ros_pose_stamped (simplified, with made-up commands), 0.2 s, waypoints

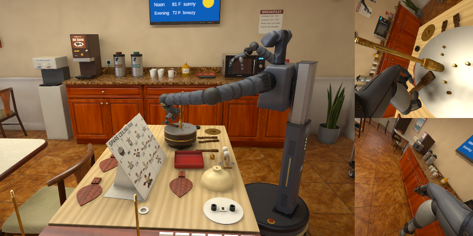R 520 -370 1175, 17 0 -99, 99 0 17, 96, tips 15 -12 123, 21 106 124, 4 106 125, -13 107 122, -28 104 102. L 570 451 889, 36 1 -93, -2 100 0, 13, tips 18 -27 107, 18 -65 107, 6 -44 64, -10 -43 57, -22 -41 52. Base. Camera -458 1603 1437, 61 -73 -32, -77 -64 -1
right_pose: {position: {x: 0.5200, y: -0.3704, z: 1.1749}, orientation: {x: 0.703, y: 0.706, z: 0.061, w: 0.060}}
right_gripper: {position: 0.0960}
right_thumb: {thumb_x: 0.0149, thumb_y: -0.0120, thumb_z: 0.1231}
right_index: {index_x: 0.0211, index_y: 0.1056, index_z: 0.1242}
right_middle: {middle_x: 0.0040, middle_y: 0.1063, middle_z: 0.1253}
right_ring: {ring_x: -0.0125, ring_y: 0.1067, ring_z: 0.1216}
right_little: {little_x: -0.0282, little_y: 0.1044, little_z: 0.1022}
left_pose: {position: {x: 0.5704, y: 0.4508, z: 0.8886}, orientation: {x: -0.011, y: 0.983, z: 0.001, w: 0.186}}
left_gripper: {position: 0.0127}
left_thumb: {thumb_x: 0.0175, thumb_y: -0.0268, thumb_z: 0.1072}
left_index: {index_x: 0.0179, index_y: -0.0648, index_z: 0.1072}
left_middle: {middle_x: 0.0063, middle_y: -0.0442, middle_z: 0.0638}
left_ring: {ring_x: -0.0104, ring_y: -0.0431, ring_z: 0.0566}
left_little: {little_x: -0.0220, little_y: -0.0415, little_z: 0.0518}
base: {forward: 0.0000, left: 0.0000, turn_left: 0.000}

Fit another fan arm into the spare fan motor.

right_pose: {position: {x: 0.5198, y: -0.3705, z: 1.1750}, orientation: {x: 0.703, y: 0.706, z: 0.061, w: 0.060}}
left_pose: {position: {x: 0.5728, y: 0.4663, z: 0.9071}, orientation: {x: -0.111, y: 0.983, z: 0.012, w: 0.145}}
left_gripper: {position: 0.0168}
left_thumb: {thumb_x: 0.0167, thumb_y: -0.0245, thumb_z: 0.1067}
left_index: {index_x: 0.0171, index_y: -0.0682, index_z: 0.1076}
left_middle: {middle_x: 0.0063, middle_y: -0.0432, middle_z: 0.0707}
left_ring: {ring_x: -0.0104, ring_y: -0.0421, ring_z: 0.0606}
left_little: {little_x: -0.0219, little_y: -0.0404, little_z: 0.0554}
